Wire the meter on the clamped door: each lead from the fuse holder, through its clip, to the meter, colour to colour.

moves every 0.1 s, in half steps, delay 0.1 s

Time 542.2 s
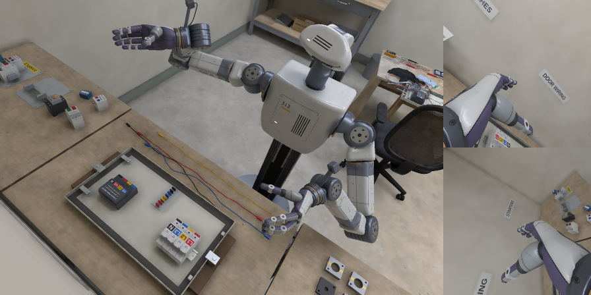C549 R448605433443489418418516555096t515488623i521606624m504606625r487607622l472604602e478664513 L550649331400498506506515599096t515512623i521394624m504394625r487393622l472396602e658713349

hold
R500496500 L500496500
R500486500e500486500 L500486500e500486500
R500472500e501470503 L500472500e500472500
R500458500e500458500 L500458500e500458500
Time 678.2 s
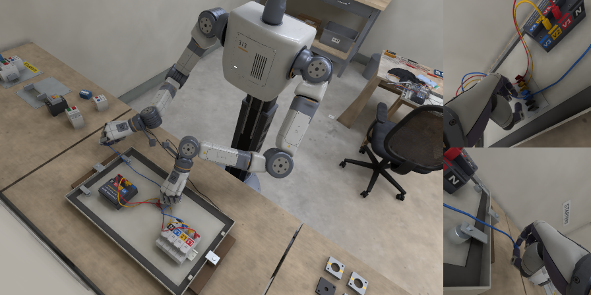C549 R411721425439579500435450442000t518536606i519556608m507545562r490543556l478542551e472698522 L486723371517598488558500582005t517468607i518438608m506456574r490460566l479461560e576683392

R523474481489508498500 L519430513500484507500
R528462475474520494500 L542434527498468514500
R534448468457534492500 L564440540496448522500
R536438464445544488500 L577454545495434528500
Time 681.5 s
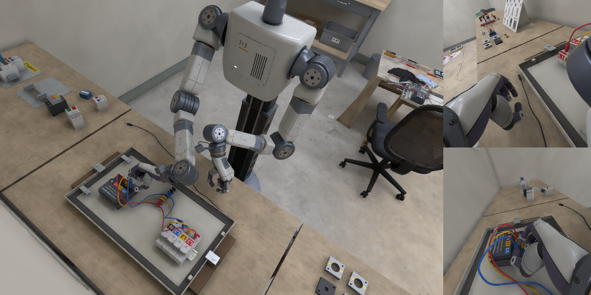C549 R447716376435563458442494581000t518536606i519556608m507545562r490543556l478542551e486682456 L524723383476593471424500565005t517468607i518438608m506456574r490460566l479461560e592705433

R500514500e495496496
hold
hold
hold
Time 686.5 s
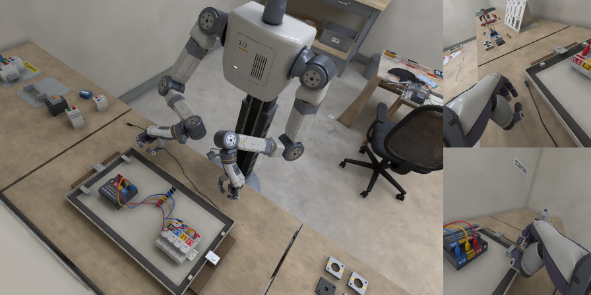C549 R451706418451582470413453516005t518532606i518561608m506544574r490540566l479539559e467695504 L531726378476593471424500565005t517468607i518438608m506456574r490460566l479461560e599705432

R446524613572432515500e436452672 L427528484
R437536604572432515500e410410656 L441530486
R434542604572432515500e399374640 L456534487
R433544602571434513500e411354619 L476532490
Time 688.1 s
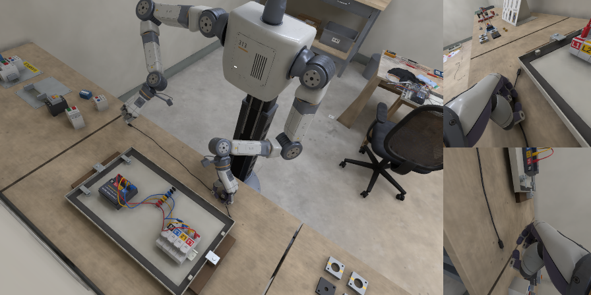C549 R422724470440579514477500403005t518532606i518561608m506544574r490540566l479539559e438641555 L533736378476593471424500565005t517468607i518439608m506456574r490460566l479461560e603706434

L553500484e548496498
L539496486e532496497
L523488491e518496494
L510472493501506494500
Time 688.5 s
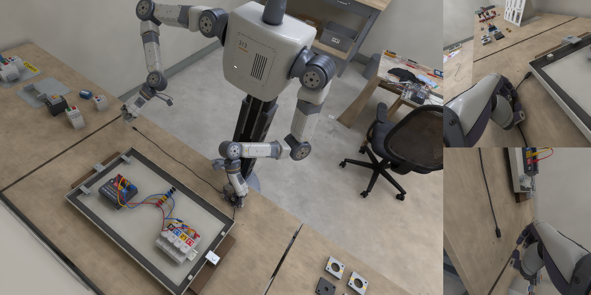C549 R422724469440579514477500403005t518532606i518561608m506544574r490540566l479539559e438641555 L541735376476593471424500565005t517468607i518439608m506456574r490460566l479461560e610705434

L503460493502516486500e497498485
L503462490502536472500e496500498
L508472487503554456500e502500503
L511482487502568444500e517496490
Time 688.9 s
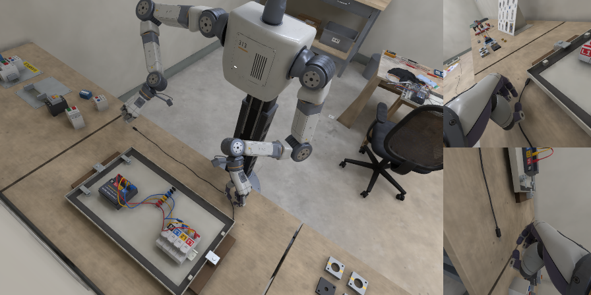C549 R422724469440579514477500403005t518532606i518561608m506544574r490540566l479539559e438641555 L543728374490597478446513583005t517468607i518439608m506456574r490460566l479461560e610705432

L511488487502574442500e534488461
L512490489503578439500e546478437
L513492488503578439500e549472428
L515494489503576439500e548466426
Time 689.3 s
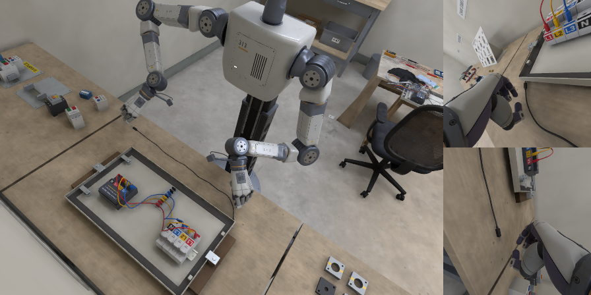C549 R422724469440579514477500403005t518532606i518561608m506544574r490540566l479539559e438641555 L547726371520595477503523597005t517468607i518439608m506456574r490460566l479461560e618701422

L513494491506578439500
L513494493506576439500
L514494492505574442500
L513496493503560453500
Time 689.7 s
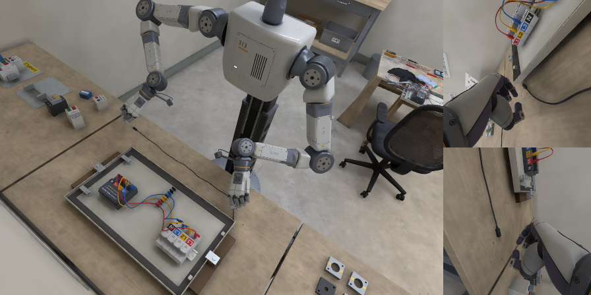C549 R422724469440579514477500403005t518532606i518561608m506544574r490540566l479539559e438641555 L550724369542583464557507582005t517468607i518439608m506456574r490460566l479461560e626694409

L509498496501542467500
L504498499501522484500
L502498499501508494500
L500500500
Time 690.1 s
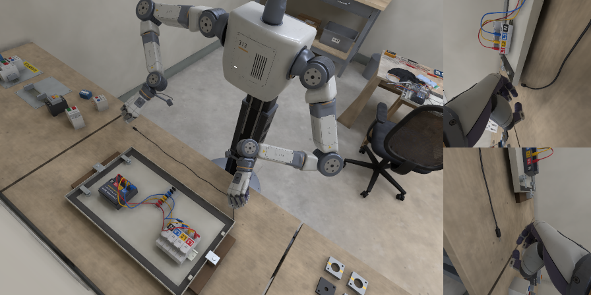C549 R422724469440579514477500403005t518532606i518561608m506544574r490540566l479539559e438641555 L551724369545579458569500573005t517468607i518439608m506456574r490460566l479461560e629690405

hold
L500500500500500500500
R503500498500504500500
R510500493500514500500
R518500484500528500500
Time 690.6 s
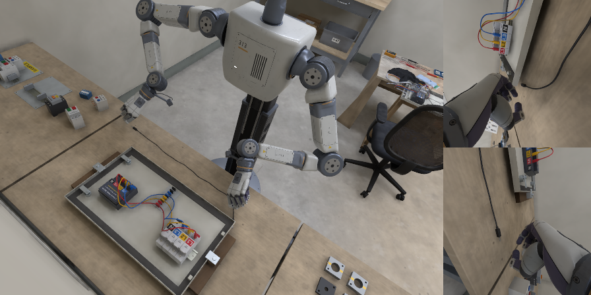C549 R422724469440579515476500403005t518532606i518561608m506544574r490540566l479539559e438643554 L551724369545579458569500573005t517468607i518439608m506456574r490460566l479461560e629690405

R528500475501546502500
R535500473503552500500
R532498477502544499500
R521498485502530499500
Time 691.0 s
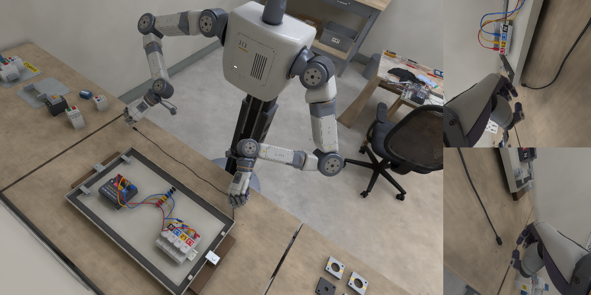C549 R428724465447579532448500414005t518532606i518561608m506544574r490540566l479539559e441661545 L551724369545579458569500573005t517468607i518439608m506456574r490460566l479461560e629690405

R510500493500516500500
hold
hold
R499524498501500502500
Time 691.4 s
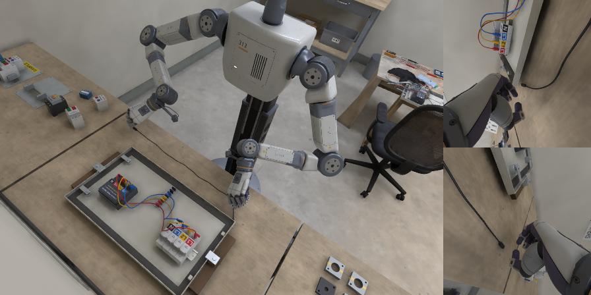C549 R430724464451579537440500420005t518532606i518561608m506544574r490540566l479539559e442665543 L551724369545579458569500573005t517468607i518439608m506456574r490460566l479461560e629690405

R500548497501502502500e509520489
R502558499
R499546498
R500532500
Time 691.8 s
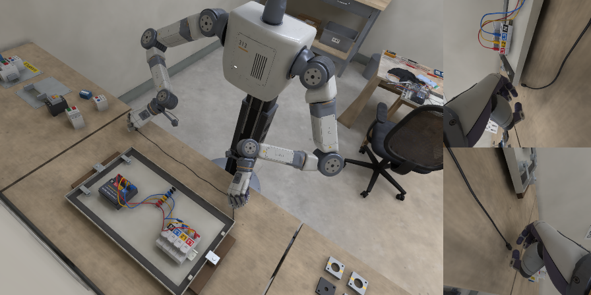C549 R430733464451578538439500421005t518532606i518561608m506544574r490540566l479539559e444669541 L551724368545579458569500573005t517468607i518439608m506456574r490460566l479461560e629690405

R500520500
hold
hold
hold
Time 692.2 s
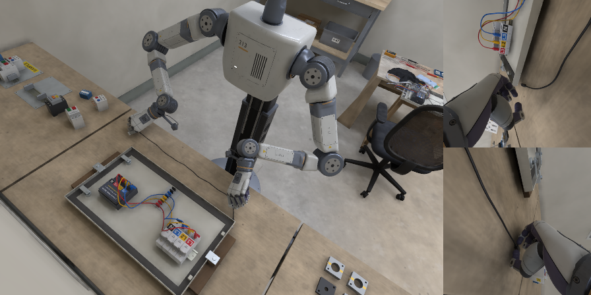C549 R430735464451578538439500421005t518532606i518561607m506544574r490540566l479539559e445670541 L551724369545579458569500573005t517468607i518439608m506456574r490460566l479461560e629690405

R500500500
R500496500t500504500i500496500
hold
Rt500504500i501495500
Ri501495500
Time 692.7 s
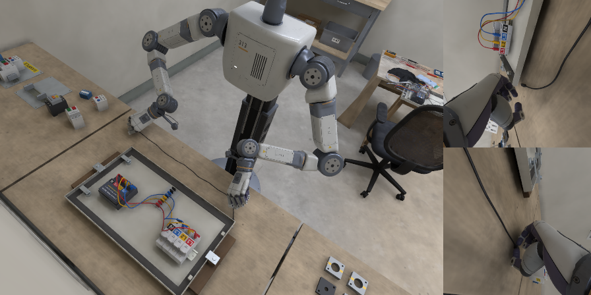C549 R430735464451578538439500421000t518536606i519557608m506544574r490540566l479539559e445670541 L551724369545579458569500573005t517468607i518439608m506456574r490460566l479461560e629690405

Rt500498500i500499500
Rt501507495i501492495m500500498r500500499l500501499
Rt502517489i503485488m500500497r500500497l500500498
Rt503522485i505480485m500500497l501500497
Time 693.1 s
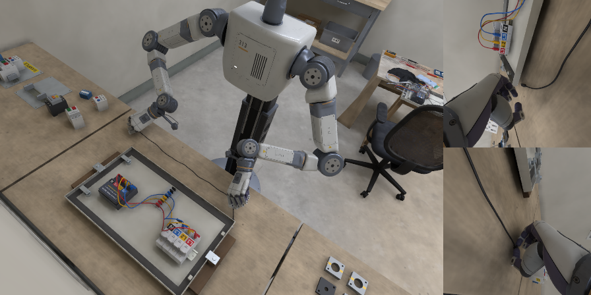C549 R430735464451578538439500421000t518536606i519556607m506544573r490540565l479539558e445670541 L551724369545579458569500573005t517468607i518439608m506456574r490460566l479461560e629690405

Rm500500497r500500497l501501497
Rt503523484i505478484m500500497r500500497l501501497
Rm500500497r500500497
Ri505478483m500500497r500500497l500500498
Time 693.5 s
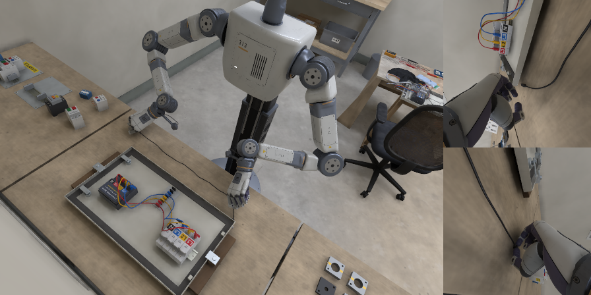C549 R430735464451578538439500421000t518536606i519556608m506544569r490540561l479540555e445670541 L551724369545579458569500573005t517468607i518439608m506456574r490460566l479461560e629690405

hold
Rt503523483m500500497r500501497l500500498
Rt501513492i502488492m500500499r500500499l500500499
Rt500499500i500499500m500500501r500500501l500500501
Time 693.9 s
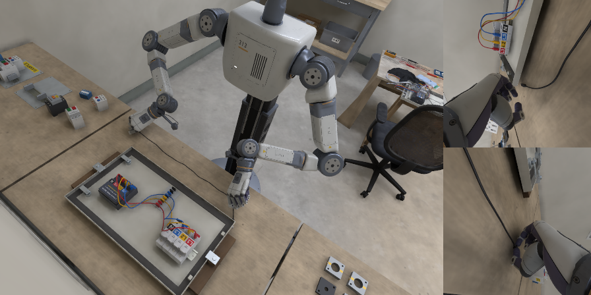C549 R430735464451578538439500421000t518537606i520556608m506544566r490541558l479540553e445670541 L551724369545579458569500573005t517468607i518439608m506456574r490460566l479461560e629690405

Rt500497500i499502500m500500502
Rt500495500i498504500
R500500500
Rt500499500i499503500m500500501r500500501l501500501
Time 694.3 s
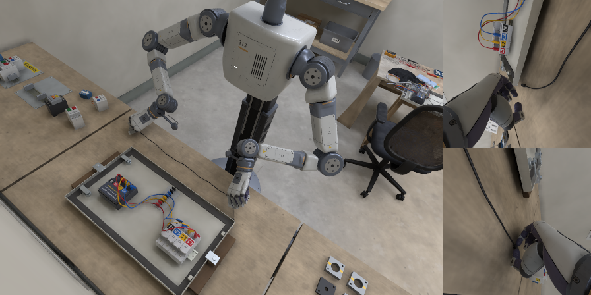C549 R430735464451578538439500421004t518532606i518559608m506544568r490541560l479540554e445670541 L551724369545579458569500573005t517468607i518439608m506456574r490460566l479461560e629690405

Rt500504501i500494500m500500507r500500506l500499506
Ri501494499l500499505
Rt500504500i501494499
Rt500502498i501496497m500500501
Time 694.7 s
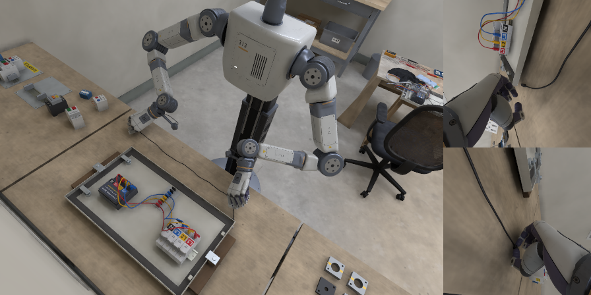C549 R430735464451578538439500421000t517535607i519556609m506544574r490540565l479539559e445670541 L551724369545579458569500573005t517468607i518439608m506456574r490460566l479461560e629690405

Rt502512492i503487491m500500498r500500498l500501498
Rt503520486i505480485m500500497r500500497l501500497
Rt503523484i505478483m500500497l501501497
Rt503524484m500500497r500500497l501501498
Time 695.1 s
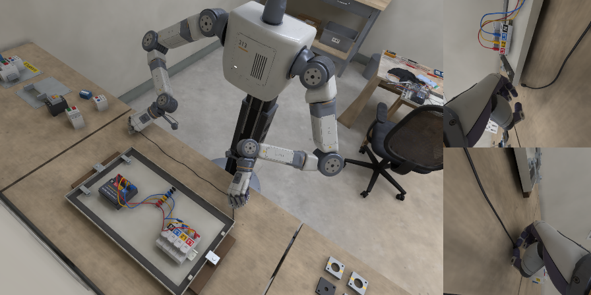C549 R430735464451578538439500421000t518535606i519555608m506544571r490540563l479539557e445670541 L551724369545579458569500573005t517468607i518439608m506456574r490460566l479461560e629690405

Ri505477482m500500497r500500497l501501498
Ri505477482m500500497l500500498
Rt503524483m500500497r500500497l500500498
R500500500
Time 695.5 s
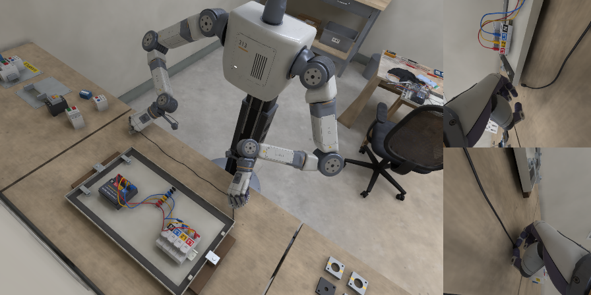C549 R430735464451578538439500421000t518536607i519555609m507544568r491540560l479540554e445670541 L551724369545579458569500573005t517468607i518439608m506456574r490460566l479461560e629690405

R500494500m500500497r499501497l500501498
R498484501 L498500501
R494468505m500500497l500501498 L495500504500502500500
R488456511 L490500507500506500500
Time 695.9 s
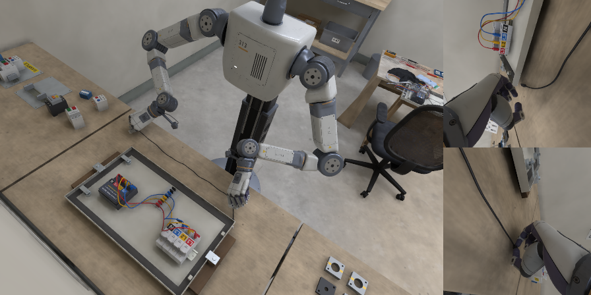C549 R430732464451578538439500421000t518536607i519555609m507544564r490541557l478541552e444668542 L551724369545579458569500572005t517468607i518439608m506456574r490460566l479461560e629690405

R480450517m500501498r500501499 L484500512500512500500
R473448524 L480500517500516500500
R468448528 L475500520500518500500
R467446529 L474502522500518500500e494498492
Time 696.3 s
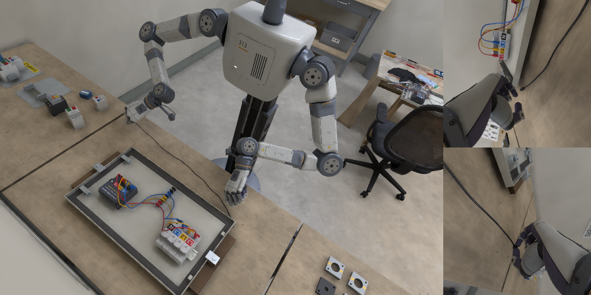C549 R425721468451578538439500421000t518536607i519555609m507545563r490542556l478541551e440659546 L547724372541579453576500565005t517468607i518439608m506456574r490460566l479461560e629690405

R467448529 L474500519500518500500
R467448529 L474500519500518500500
R470450527 L476500518501518502500
R472452525 L477502519501516502500
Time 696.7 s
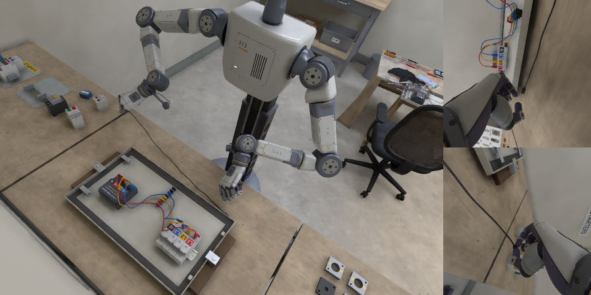C549 R419711474451579538439500421000t518536607i519555609m507545563r490542556l478541551e437645552 L541724375534579449583500556005t517468607i518439608m506456574r490460566l479461560e627690403

R477464519 L482500513500512500500
R485476513 L489500508500508500500
R492490506 L495500504
R497496502 L498502501
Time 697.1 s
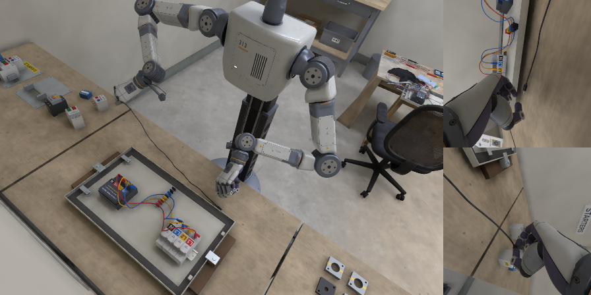C549 R415706477451578538439500421000t518536607i519555609m507545563r490542556l478541551e437637555 L539724377531579447586500550005t517468607i518439608m506456574r490460566l479461560e627690403

hold
hold
hold
R502500499 L497498500500488507500
R505500496 L495496496501472519500
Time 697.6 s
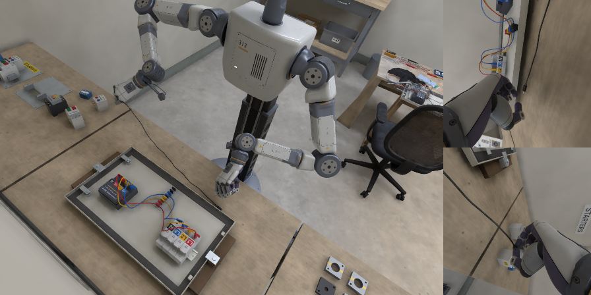C549 R415706477451578538439500421000t518536607i519555609m507545563r490542556l478541551e437637555 L539724377531579448585501552005t517468607i518439608m506456574r490460566l479461560e626690404

R508500494 L491494494501446536500
R511500492 L489494491502426550500
R513500491 L487494492502414560500e444548570
R513500491 L487492492503410562500e437542570
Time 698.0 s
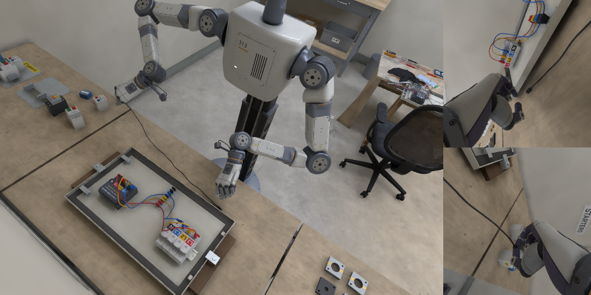C549 R418706475451579538439500421000t518536607i519555609m507545563r490542556l478541551e437640554 L536723376523591464542524587005t517468607i518439608m506456574r490460566l479461560e619698415

R510500493 L486492491503406562500e428538571
R506500495 L487492492503408562500e422530573
L488494494500408562500e420524570
L488494494502408560500e419518568
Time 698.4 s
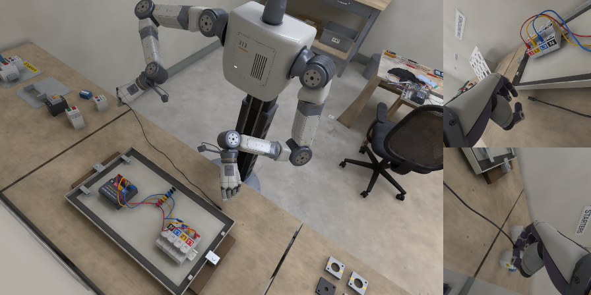C549 R419706475451578538439500421000t518536607i519555609m507545563r490542556l478541551e437642553 L533722375501597474471525592005t517468607i518439608m506456574r490460566l479461560e605705429

L488496494502408560500e416510565
L487502492502416558500e424502555
L485518486501432546500e448498520
L483534480501452532500e466496497
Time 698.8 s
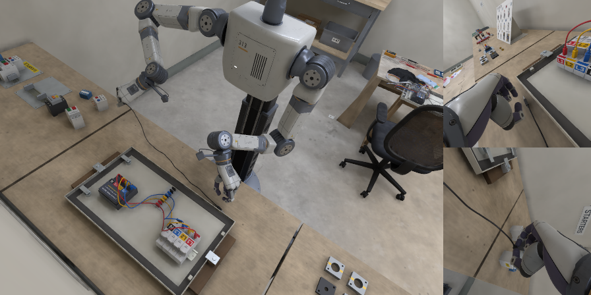C549 R419706475451579538439500421000t518536607i519555609m507545563r490542556l478541551e437642553 L529724373481594471423504564005t517468607i518439608m506456574r490460566l479461560e590706439

L484546474500476517500e482498488
L482552476500490507500e493498480
L486548481e505498469
L491538487e506496474
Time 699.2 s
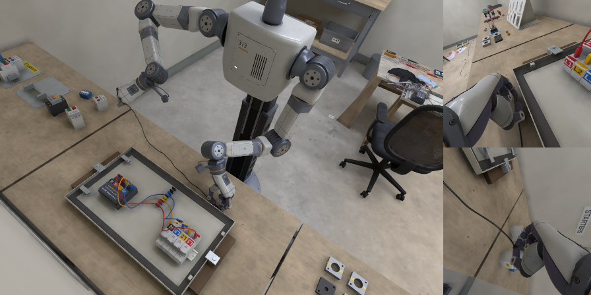C549 R419706475451578538439500421000t518536607i519555609m507545563r490542556l478541551e437642553 L526732369479593469418500557005t517468607i518439608m506456574r490460566l479461560e588705435

L496526495
L500516503
L507508513
L516502523
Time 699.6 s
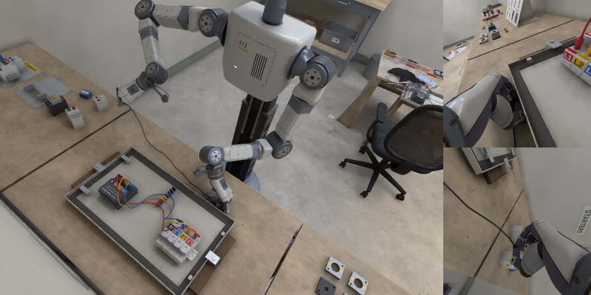C549 R419706475451578538439500421000t518536607i519555609m507545563r490542556l478541551e437642553 L526736369478593469418500558005t517468607i518439608m506456574r490460566l479461560e589705434

L525500534
L529498541
L528500539
L523498532
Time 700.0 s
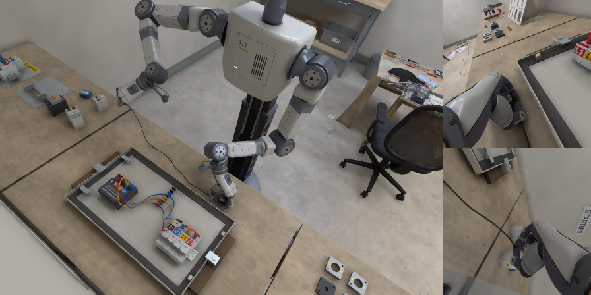C549 R419706475451578538439500421000t518536607i519555609m507545563r490542556l478541551e437642553 L532736377478593469418500558005t517468607i518439608m506456574r490460566l479461560e595706440

L514488519
L506476508500504497500
L502464499502516486500
L499458496506532474500
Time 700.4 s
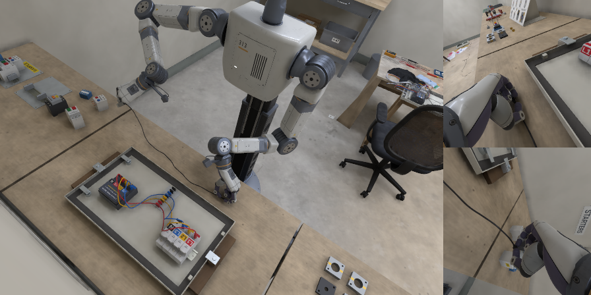C549 R419706475451578538439500421000t518536607i519555609m507545563r490542556l478541551e437642553 L533731379482594472423504563005t517468607i518439608m506456574r490460566l479461560e597706440

L500464493508554457500
L503478493510572441500
L504488495511584433500
L505492496511588430500e531488441
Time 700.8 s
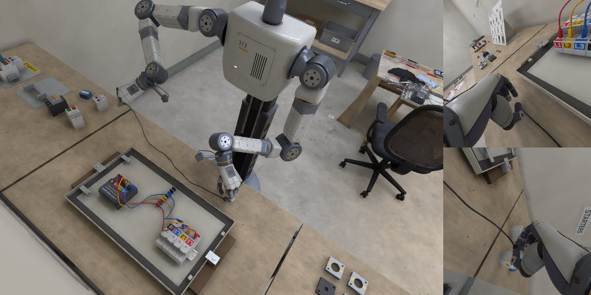C549 R419706475451578538439500421000t518536607i519555609m507545563r490542556l478541551e437642553 L534727378505598480459520589005t517468607i518439608m506456574r490460566l479461560e601705428

L504492499513586429500e525494472
L504492502511586430500e519498499
L505492504512586432500e520500503
L507496503510580436500e526494481
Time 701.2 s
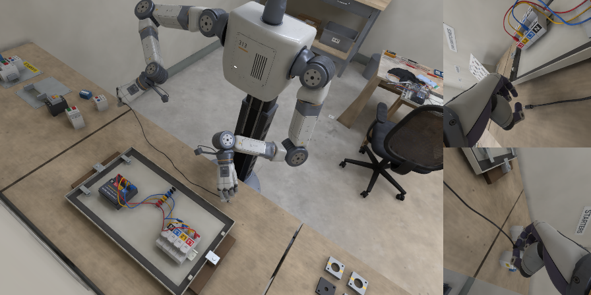C549 R419706475451578538439500421000t518536607i519555609m507545563r490542556l478541551e437642553 L536725378537589475525516595005t517468607i518439608m506456574r490460566l479461560e605704425

L506496501510564449500
L504498499507544465500
L503498500504522482500
L501500502
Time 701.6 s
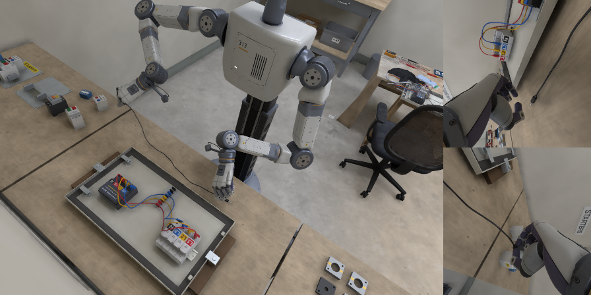C549 R419706474451578538439500421000t518536607i519555609m507545563r490542556l478541551e437642553 L538724377550579464558500582005t517468607i518439608m506456574r490460566l479461560e609702419

hold
hold
L500500500
L501512502500490500500
